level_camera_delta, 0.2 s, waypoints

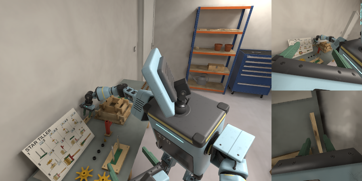R -465 853 1081, -25 96 -10, -93 -21 30, 42. L -26 401 290, -50 7 86, 87 3 50, 110. Base. Camera 927, -1 48 88, 100 1 0

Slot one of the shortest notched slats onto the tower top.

R495515497500499500500 L500500500 B500500500
